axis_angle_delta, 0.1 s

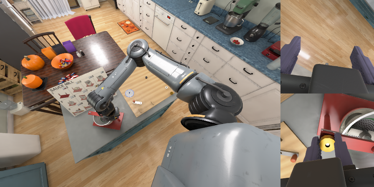R 420 -114 1061, 0 0 -100, 75 66 0, 27. L 385 370 1331, 0 0 -100, 0 -100 0, 94. Base. Head -63 63. Camera 188 -56 1739, 20 -40 -89, -89 -45 0

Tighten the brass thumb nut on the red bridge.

right position: 0.1 -0.1 0.0; rotation: 0.00 0.00 -1.00 25.0; gripper: 0.0
left position: 0.0 0.0 0.0
base: 0.0 0.0 0.0
head: 0.1 0.0
